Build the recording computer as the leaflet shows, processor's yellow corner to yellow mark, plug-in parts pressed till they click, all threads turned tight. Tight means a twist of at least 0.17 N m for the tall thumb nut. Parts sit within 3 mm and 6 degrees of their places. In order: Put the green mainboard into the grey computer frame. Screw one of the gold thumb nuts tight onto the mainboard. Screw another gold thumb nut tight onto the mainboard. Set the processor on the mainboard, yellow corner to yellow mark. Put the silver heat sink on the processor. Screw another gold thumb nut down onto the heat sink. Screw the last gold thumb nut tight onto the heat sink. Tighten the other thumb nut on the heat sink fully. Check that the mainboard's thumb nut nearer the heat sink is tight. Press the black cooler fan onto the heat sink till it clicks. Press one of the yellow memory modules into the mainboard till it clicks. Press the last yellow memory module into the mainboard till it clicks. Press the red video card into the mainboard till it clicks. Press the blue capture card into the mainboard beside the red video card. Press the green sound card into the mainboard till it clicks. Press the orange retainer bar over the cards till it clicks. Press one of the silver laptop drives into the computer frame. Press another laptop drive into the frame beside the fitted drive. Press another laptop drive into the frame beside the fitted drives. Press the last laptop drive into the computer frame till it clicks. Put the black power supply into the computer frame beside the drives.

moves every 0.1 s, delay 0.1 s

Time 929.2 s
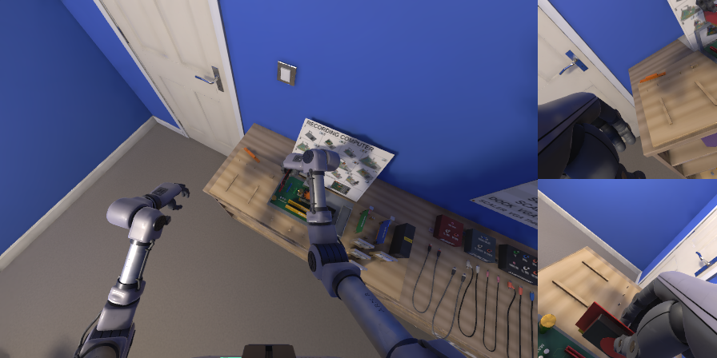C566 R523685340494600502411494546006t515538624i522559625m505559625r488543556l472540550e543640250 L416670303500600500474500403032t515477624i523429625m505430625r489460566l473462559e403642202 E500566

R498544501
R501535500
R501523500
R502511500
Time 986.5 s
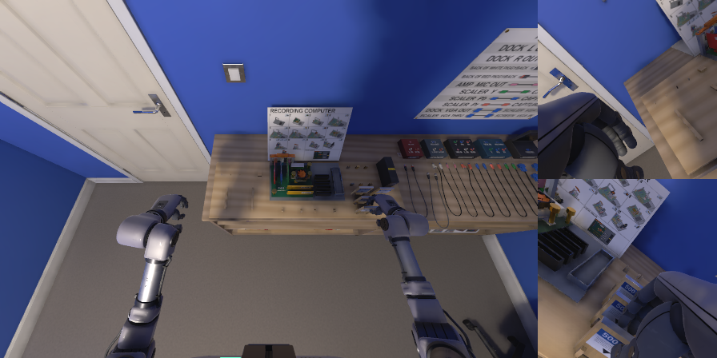C566 R622707309500600504500496600020t515529625i522564625m505564625r489541566l473538559e605642206 L420672296500600500503500400021t515471625i522435625m505436625r489460566l473463559e417649194 E500566

hold
Rt500506500i500495500m500495500
Rt500506500i500495500m500495500
Rt500504500i500495500m500495500
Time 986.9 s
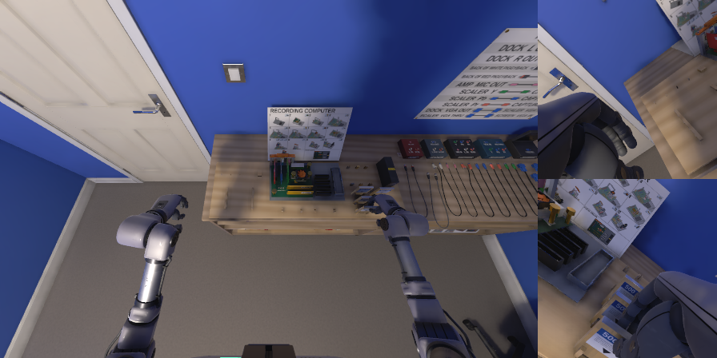C566 R622707309500600504500496600009t515536625i522560625m505559625r489541566l473538559e605642206 L420672296500600500503500400021t515471625i522435625m505436625r489460566l473463559e417649194 E500566

Rt500503499i500499500m500499500
Rt502519493i499492497m500492496r500500499l500500499
Rt504535483i499485493m500485491r500500497l500500497
Rt506543474i498478489m500479487
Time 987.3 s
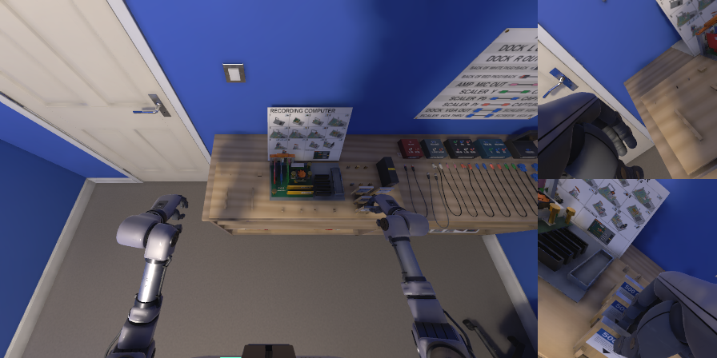C566 R622707309500600504500496600005t515538625i521557626m505557626r489541565l473538559e605642206 L420672296500600500503500400021t515471625i522435625m505436625r489460566l473463559e417649194 E500566

Rr500500497l500500497
Ri498478489m500478487r500500497l500500498
Rl500500498
Rt508541475r500500497l500500498
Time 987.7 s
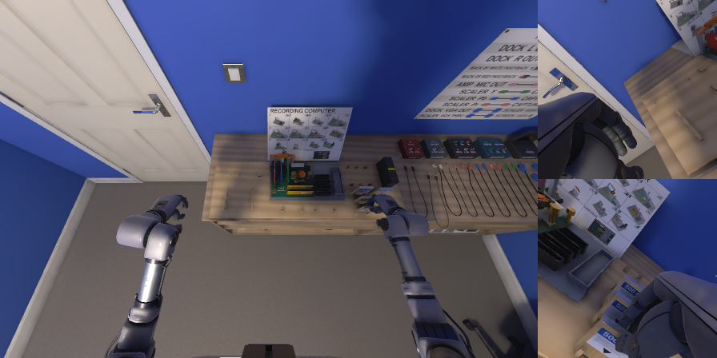C566 R622707309500600504500496600003t514539624i521557625m505557625r489541561l473538555e605642206 L420672296500600500503500400021t515471625i522435625m505436625r489460566l473463559e417649194 E500566

hold
Rr500501497l500501498
hold
R501499500
Rr500501499l500501499
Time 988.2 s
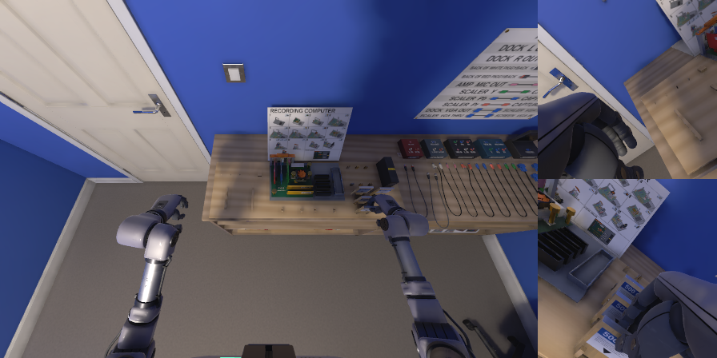C566 R622707309500600504500496600003t514539624i521557625m505557625r488541557l473538553e605642206 L420672296500600500503500400021t515471625i522435625m505436625r489460566l473463559e417649194 E500566

hold
hold
R500490500r500501499l500501499
R500479500
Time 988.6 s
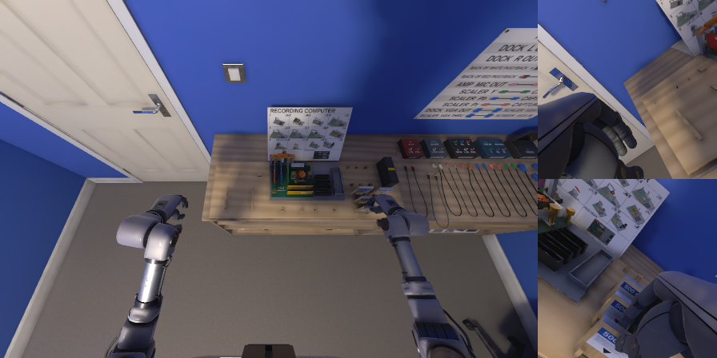C566 R622707309500600504500496600003t514539624i521557625m505557625r488542556l472539552e606642206 L420672296500600500503500400021t515471625i522435625m505436625r489460566l473463559e417649194 E500566

R501465500
R500455500
R497452502
R492456504
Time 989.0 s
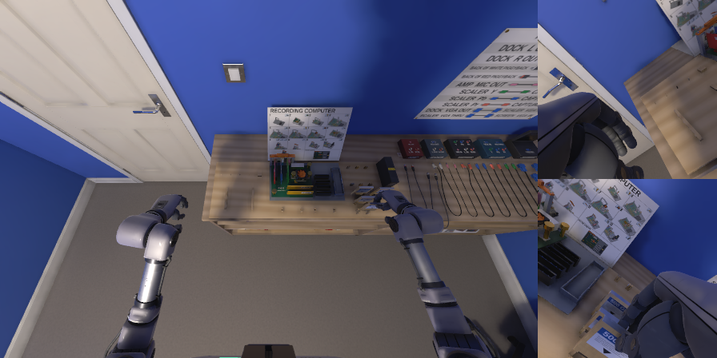C566 R622694309500600505500495600003t514539624i521557625m505557625r488543556l472540551e613636203 L420672296500600500503500400021t515471625i522435625m505436625r489460566l473463559e417649194 E500566

R485465507
R479474510
R470486515
R463495519
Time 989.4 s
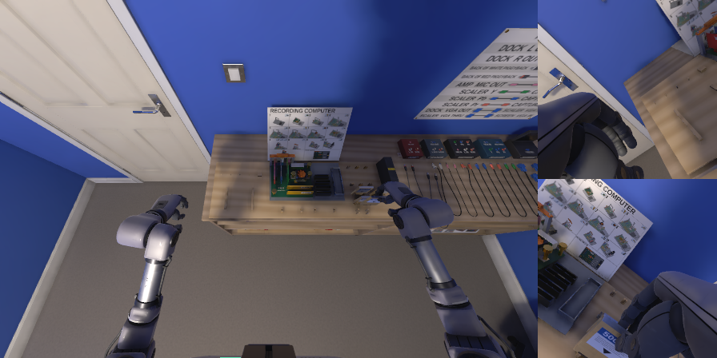C566 R615677313500600504500496600003t514539624i521557625m505557625r488543556l472540551e617632204 L420672296500600500503500400021t515471625i522435625m505436625r489460566l473463559e417649194 E500566

R456502522
R452506524499499500500
R451509525
R451510525
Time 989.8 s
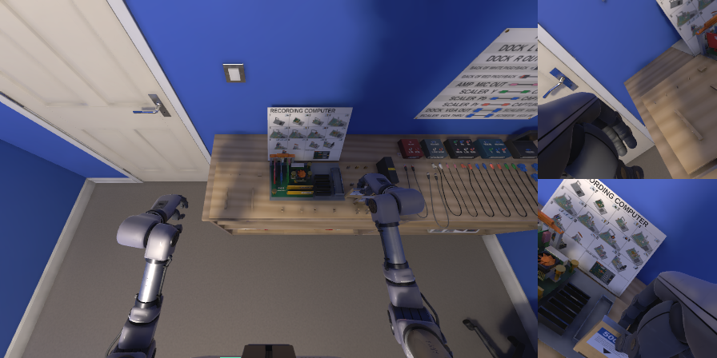C566 R596679322500600504500496600003t514539624i521557625m505557625r488543556l472540551e595647215 L420672296500600500503500400021t515471625i522435625m505436625r489460566l473463559e418650194 E500566

R455511522
R459515520
R469522516
R480527510
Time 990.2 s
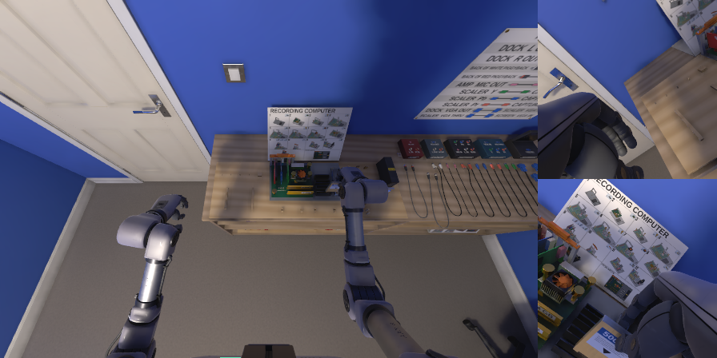C566 R578685331500600503499497600003t514539624i521557625m505557625r488543556l472540551e569653226 L420672296500600500503500400021t515471625i522435625m505436625r489460566l473463559e418650194 E500566

R490526504
R497519501
R501509500
R501503500
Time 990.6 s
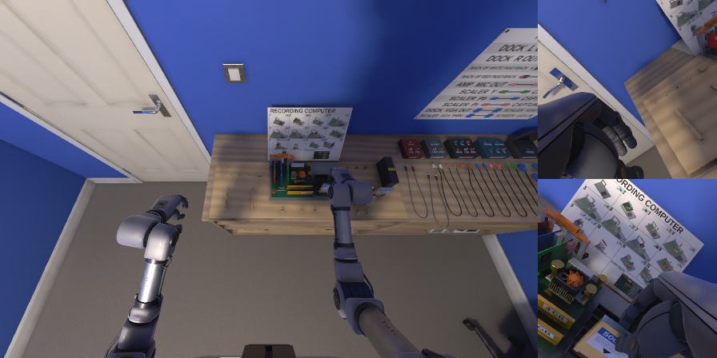C566 R574694333500600503499497600003t514539624i521557625m505557625r488543556l472540551e562653228 L420672296500600500503500400021t515471625i522435625m505436625r489460566l473463559e417649194 E500566

Rt509541476i498477489
hold
hold
R500502500501500500500
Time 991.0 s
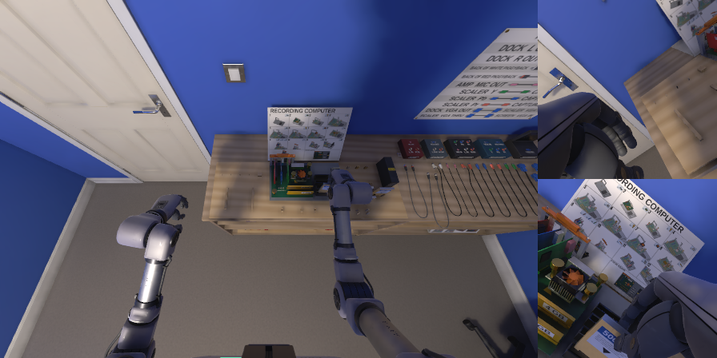C566 R574694333500600503499497600003t516539624i521557625m505556625r488543556l472540551e563653228 L420672296500600500503500400021t515471625i522435625m505436625r489460566l473463559e417649194 E500566

R500504500
R499506499502499501500
R499505500
R500506499
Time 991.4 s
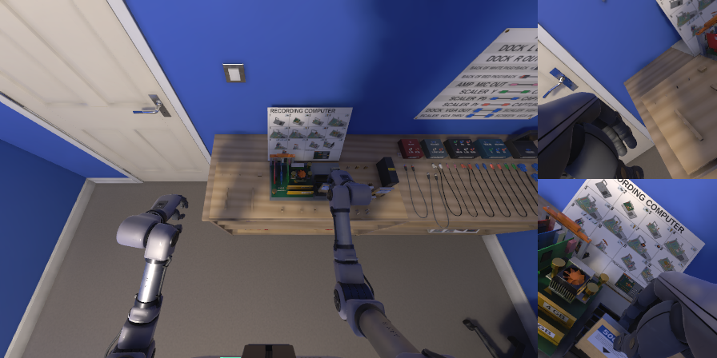C566 R574696333499600506499494600003t516539624i521557625m505556625r488543556l472540551e563654227 L420672296500600500503500400021t515471625i522435625m505436625r489460566l473463559e417649194 E500566

R500505500
R500506500
R500506500
R499508499
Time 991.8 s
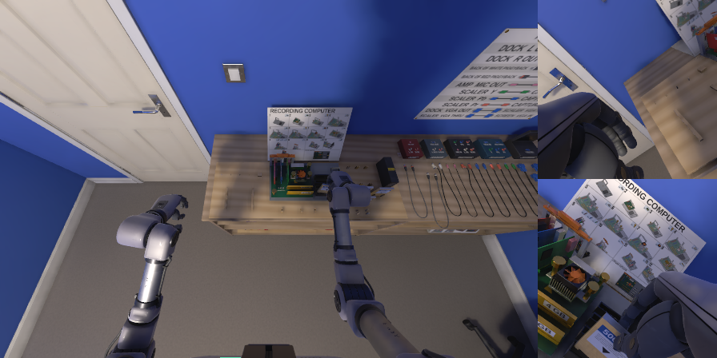C566 R574698333499600506499494600003t516539624i521557625m505556625r488543556l472540551e563654226 L420672296500600500503500400021t515471625i522435625m505436625r489460566l473463559e417649194 E500566

R499511498
R499500499500500500500t506541475i498476488m500480488
Rt505542474i498478489
hold
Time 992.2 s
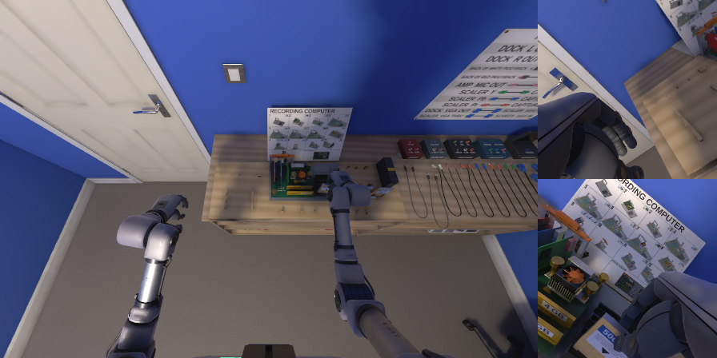C566 R574698333499600507498493600003t516539624i521557625m505556625r488543556l472540551e563654226 L420673296500600500503500400021t515471625i522435625m505436625r489460566l473463559e417649194 E500566

hold
hold
hold
R500497499
R500493500
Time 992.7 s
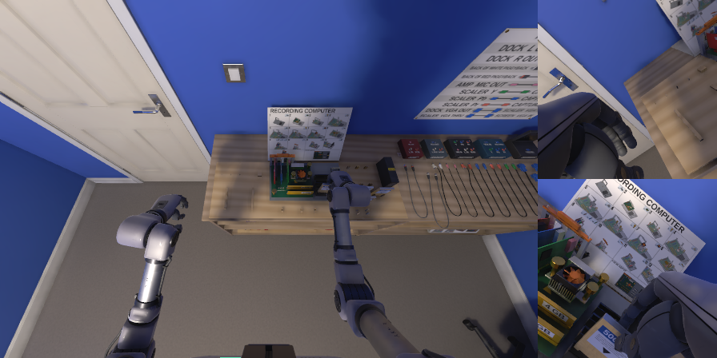C566 R574698333499600507498493600003t515540624i521558625m505556625r488543556l472540551e563654226 L420672296500600500503500400021t515471625i522435625m505436625r489460566l473463559e417649194 E500566

hold
hold
R500499500
hold
hold
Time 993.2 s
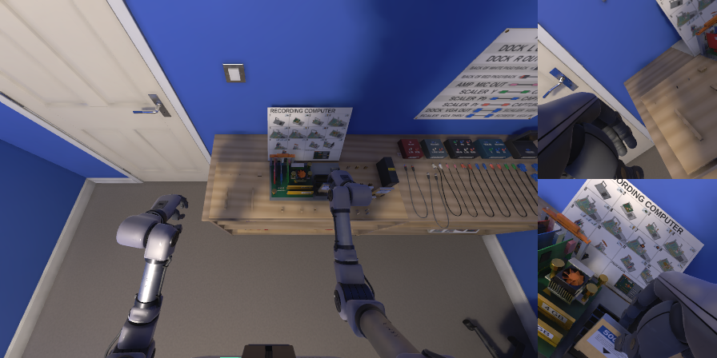C566 R574696333499600507498493600003t515539624i521558625m505556625r488543556l472540551e563654226 L420672296500600500503500400021t515471625i522435625m505436625r489460566l473463559e417649194 E500566

R500500500500498500500
R500500499500495500500t507542474i498477489
R500500499500494500500
R500501499500495500500
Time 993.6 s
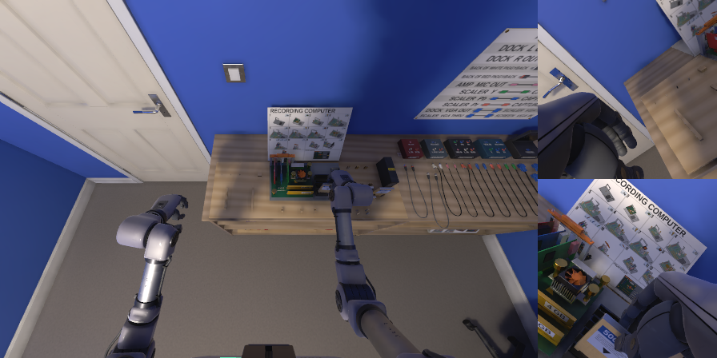C566 R574696333499600507494493600003t515539624i521558625m505556625r488543556l472540551e564654226 L420672296500600500503500400021t515471625i522435625m505436625r489460566l473463559e417649194 E500566

R500501500500497500500
hold
R500502500
R500505500
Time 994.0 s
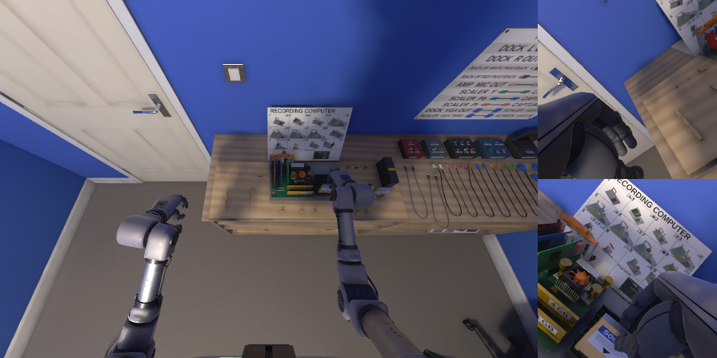C566 R574696333499600506490493599003t515539624i521558625m505556625r488543556l472540551e565654226 L420672296500600500503500400021t515471625i522435625m505436625r489460566l473463559e417649194 E500566

R500506500
R500505500
R500505500
R500506500
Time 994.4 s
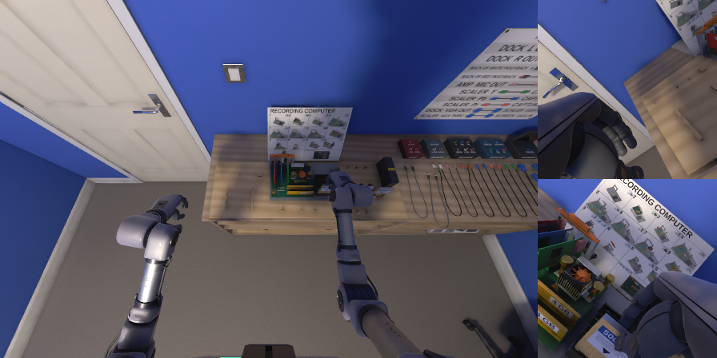C566 R574699333499600506490493599003t515539624i521558625m505556625r488543556l472540551e565654226 L420672296500600500503500400021t515471625i522435625m505436625r489460566l473463559e417649194 E500566

R500506500
R500505500
R500506500t508542474
R500506500
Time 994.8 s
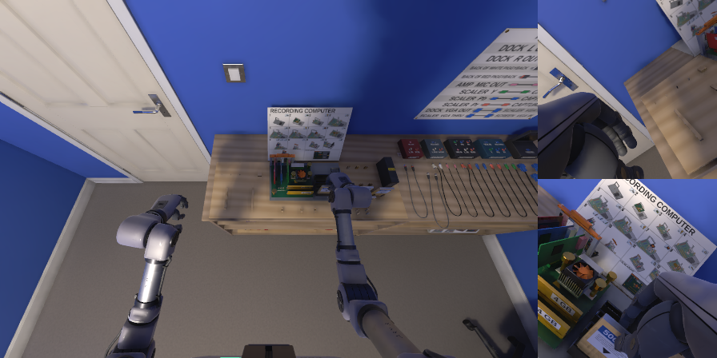C566 R574701333499600506490493599003t515539624i521558625m505556625r488543556l472540551e565654226 L420672296500600500503500400021t515471625i522435625m505436625r489460566l473463559e417649194 E500566

R500505500
R500505500
R500505500
R500503500
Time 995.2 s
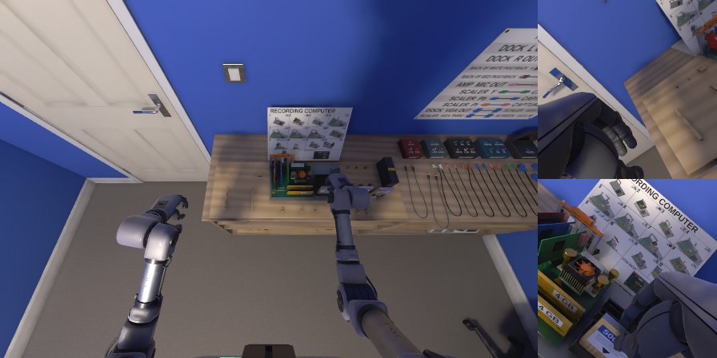C566 R574704333499600506490494599003t516539624i521558625m505556625r488543556l472540551e565654226 L420672296500600500503500400021t515471625i522435625m505436625r489460566l473463559e417649194 E500566

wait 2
R500500500
R500502500498499500500
R500503500497499500500
R500504500
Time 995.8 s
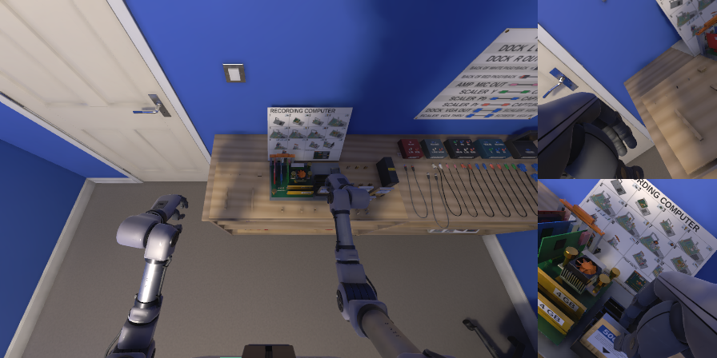C566 R574705332499600505490494599003t516539624i521558625m505556625r488543556l472540551e565653227 L420672296500600500503500400021t515471625i522435625m505436625r489460566l473463559e417649194 E500566

R500506499499500500500
R499508498
R499511497
R498513495
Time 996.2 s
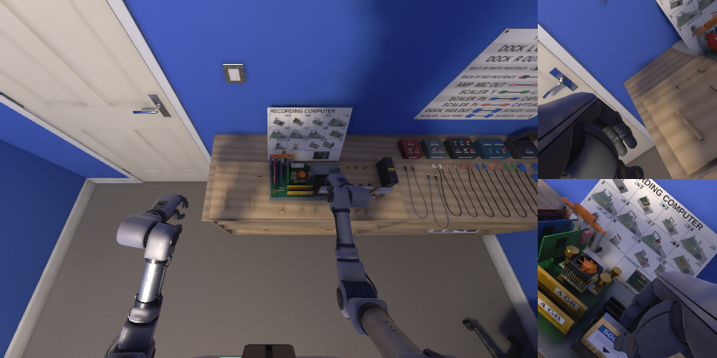C566 R574705333499600504489496599002t516539624i521558625m505556625r488543556l472540551e565653228 L420672296500600500503500400021t515471625i522435625m505436625r489460566l473463559e417649194 E500566

R498515494t505542474
R498516494
R497518493
R500500499499500500500
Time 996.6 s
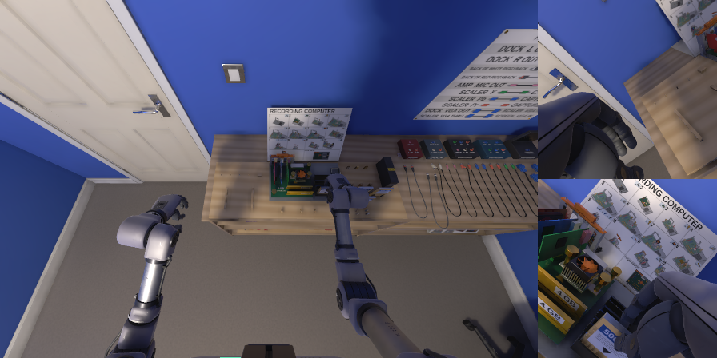C566 R574706333499600505489495599002t516539624i521557625m505556625r488543556l472540551e564653227 L420673296500600500503500400021t515471625i522435625m505436625r489460566l473463559e417649194 E500566

hold
hold
hold
hold
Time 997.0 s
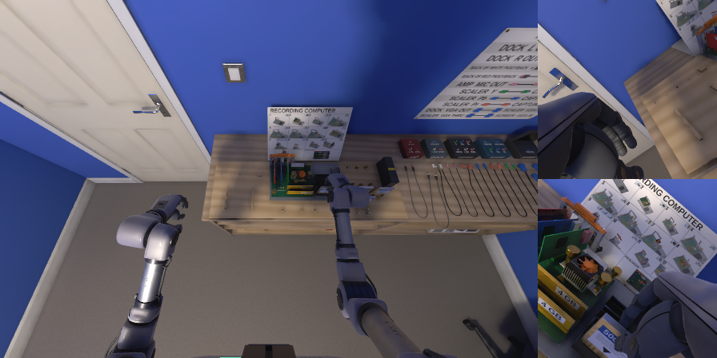C566 R574705333499600504489495599003t515539624i521558625m505556625r488543556l472540551e565653227 L420672296500600500503500400021t515471625i522435625m505436625r489460566l473463559e417649194 E500566

hold
R501501500499500500500
R501501501t504533483i499483493m500484492
Rt501512496i500494498m500494498
Rt500499500i500501500m500501500
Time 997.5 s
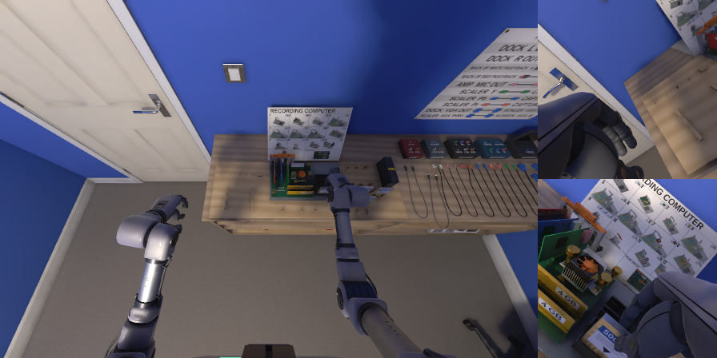C566 R574705333499600504489496599003t516539624i521558625m505556625r488543556l472540551e565653228 L420672296500600500503500400021t515471625i522435625m505436625r489460566l473463559e417649194 E500566

hold
Ri500501500m500501500
Rt500501500i500501500m500501500
Rt499498500i500503500m500503500
Ri500504500m500504500
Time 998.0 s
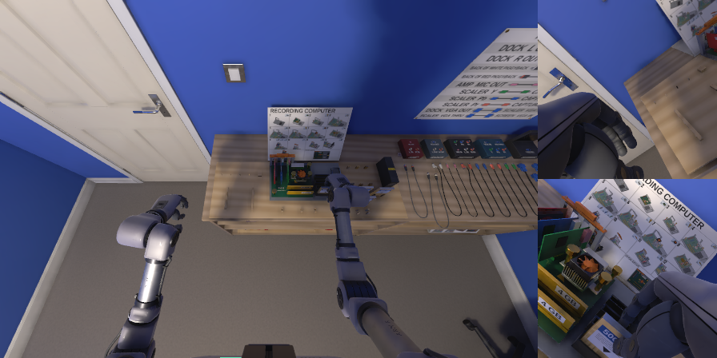C566 R574705333499600504489496599008t516536625i522560626m505558625r488543556l472540551e565653228 L420672296500600500503500400021t515471625i522435625m505436625r489460566l473463559e417649194 E500566

Rt499498499i500502500m500502500
Rt500499499
R500498500t500498500i500498500r500498504l500499503
R500491500r500497506l501498505
